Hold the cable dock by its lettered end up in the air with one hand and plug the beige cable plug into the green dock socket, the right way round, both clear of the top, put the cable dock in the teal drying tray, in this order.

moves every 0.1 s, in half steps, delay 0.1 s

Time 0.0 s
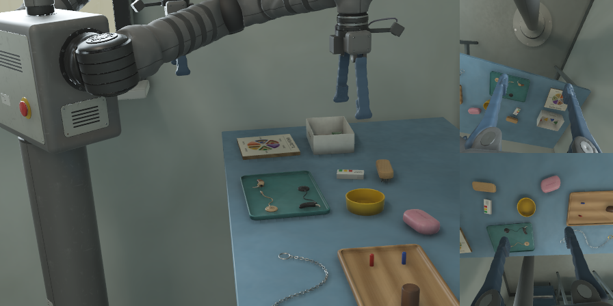C519 R557590572500600500517500401124e494542624 L461577637500600500483500599124e413512705

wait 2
R500500496498500500500
R501500488496498500500
R503500480492496500500
R503500470490496500500
R502498462486494501500
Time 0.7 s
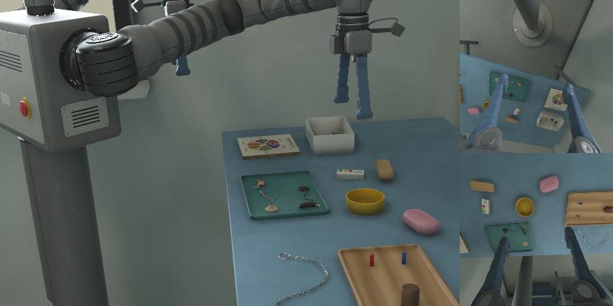C519 R558590569500600497518497402124e495544624 L461577637500600500483500599124e413512705

R504496454482492501500
R504496446478490503500
R505494438474488503500
R503490430470486505500
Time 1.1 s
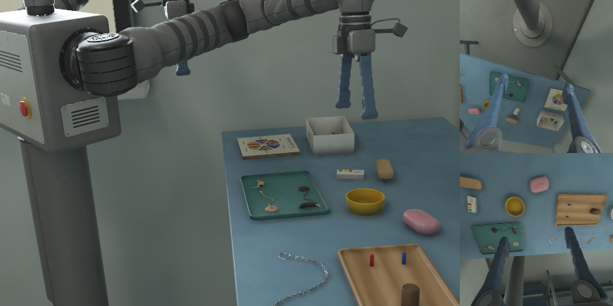C519 R558590561499599486523487404124e498549622 L461577637500600500483500599124e413512705

R503484426466484505500
R501478422462484508500e519566479
R501472420460482510500e521572475
R501466420457480514500
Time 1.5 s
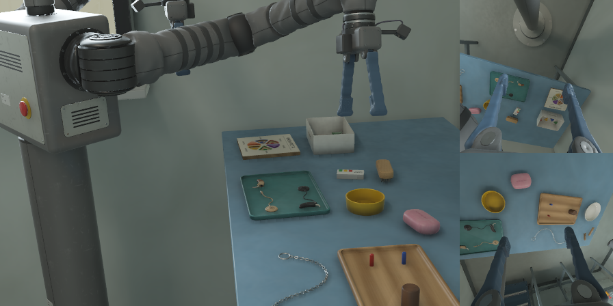C519 R558587548498594467532469411124e501559619 L461577637500600500483500599124e413512705

R501460420453478518500
R499452424447478522500
R499442430443476524500
R499434440439476529500e510596456
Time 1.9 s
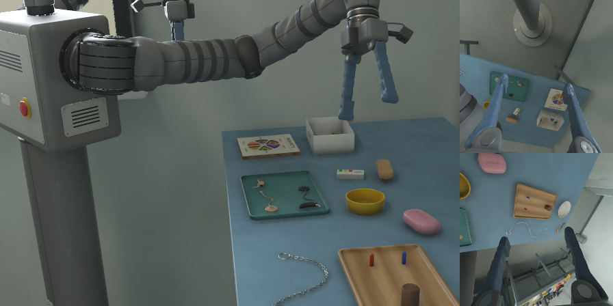C519 R558579534494580441548450428124e504573613 L461577637500600500483500599124e413512705

R500428454437476535500e506600448
R503424468434476541500e503602440
R503422486430478545500e497602436
R506420506426480549500e491604430
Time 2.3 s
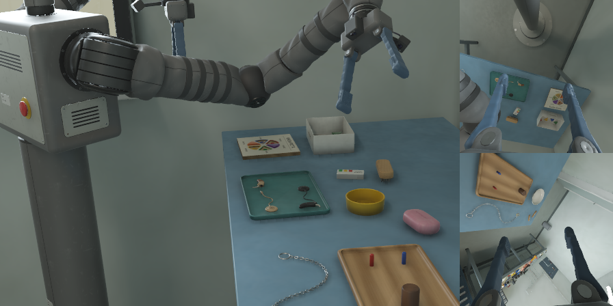C519 R558565526490546412571442461124e505590603 L461577637500600500483500599124e413512705

R511424526424482551500e487604422
R514428545420486551500e482602415
R517434563414488546500e478600403
R521438579407488532500e473596389
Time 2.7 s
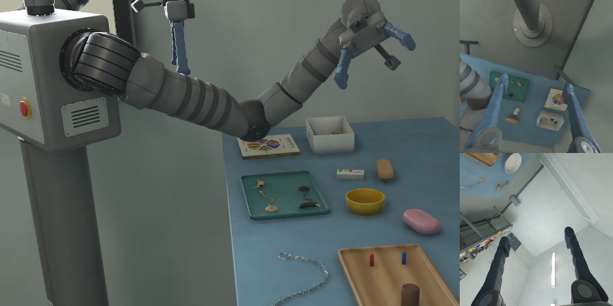C519 R560553531491505401588454490124e502607590 L461577637500600500483500599124e413512705

R524442593402480510500
R529444607397464488500
R529446629394440466500
R529454655394410454500e474542321
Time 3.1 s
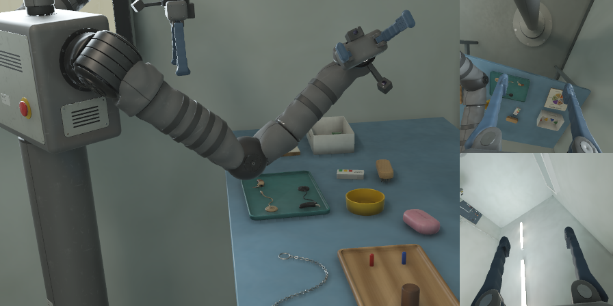C519 R565542550508442419586463535124e497621567 L462577637500600500483500599124e413512705

R524474685398380456500e476520315
R517502707407358470500e478496321
R507536720420346491500e485476334
R497570720431346515500e492460352
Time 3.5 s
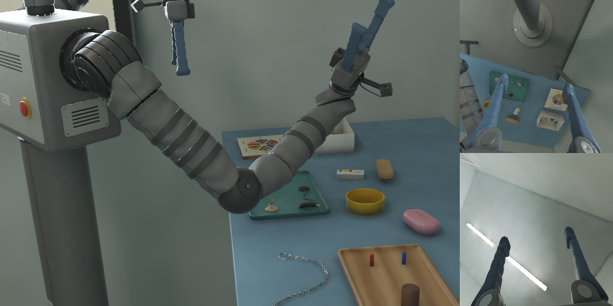C519 R569540584532407480525489596124e493622537 L461577637500600500483500599124e413512705

R485598713439352537500e497448372
R474620699444362554500e503440392
R464634682449376570500e508436410
R451644664451390580500e513434425
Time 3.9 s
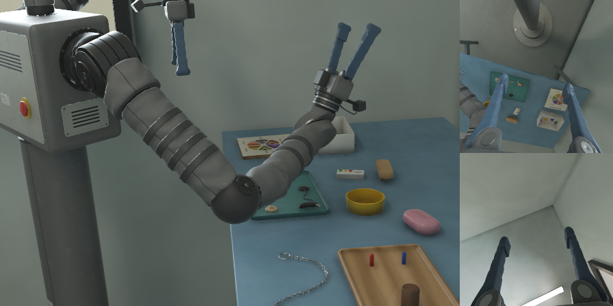C519 R567556616545419538452514587124e493614519 L461577637500600500483500599124e413512705

R438648647449406582500e520434441
R427650629447420578500e524436459
R421646613441436567500e529440475
R420636601434450549500
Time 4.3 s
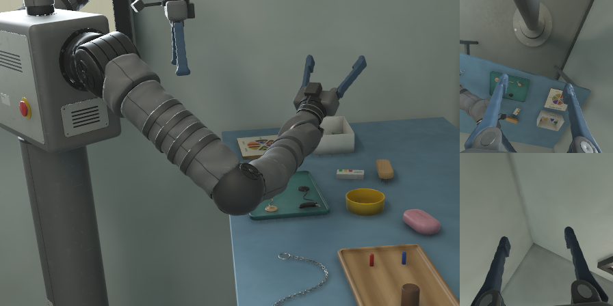C519 R555585643540464584409497541124e496605512 L461577637500600500483500599124e413512705

R426618595429460523500
R436596587430466497500
R451572578433470475500e552460546
R465556566436472461500e550462552
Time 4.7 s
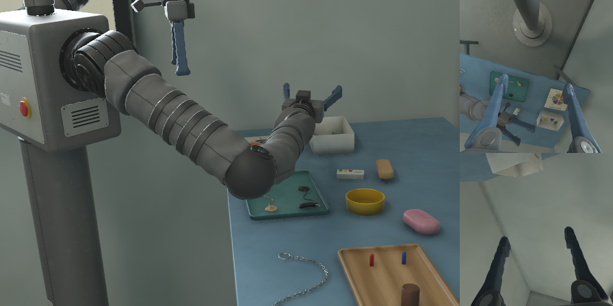C519 R544603658524499597403502524124e504597516 L461577637500600500483500599124e413511705

R472542555440472455500e548462556
R482538543442472452500e548454554
R489534530444472452500
R495530518446470454500
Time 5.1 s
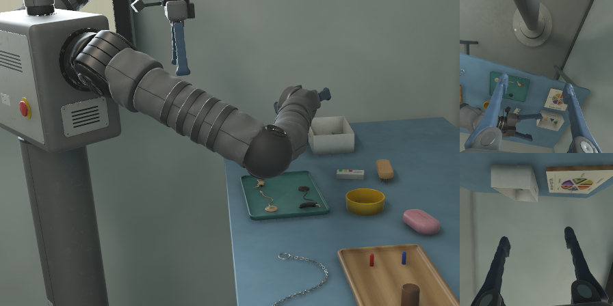C519 R540612667511533594407536498124e512591525 L462577637500600500483500599124e413511705

R504526506446472454500
R512520493446472456500
R517514483448474458500
R523506475448476460500e530432539
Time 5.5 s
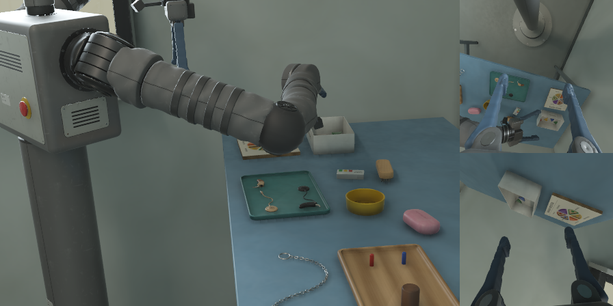C519 R541616668509555583420553473124e518582533 L461577637500600500483500599124e413511705

R529500469450478462500e526430535
R534492463450478462500e523428533
R538486454453480466500e517432529
R538480450453482470500
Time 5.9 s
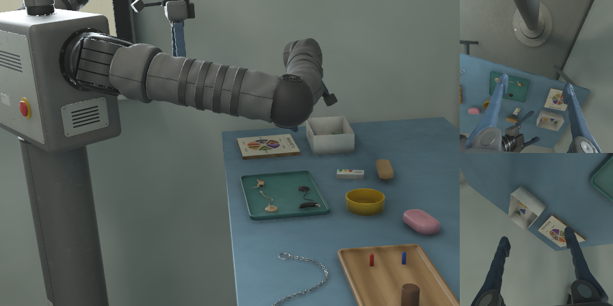C519 R546616662513575565439558446124e522570538 L461577637500600500483500599124e413511705

R540476446455486472500
R536474446455486474500
R534474445457488476500
R530476445457488478500
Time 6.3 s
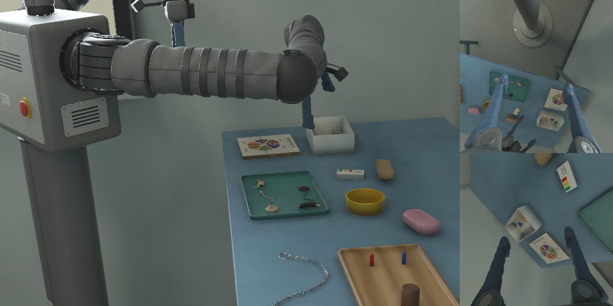C519 R553611651523588542456548424124e524559542 L461577637500600500483500599124e413512705

R526484447455490480500e503438528
R520494451455490480500e503440534
R514506457455490480500e502446540
R510516464459490482500
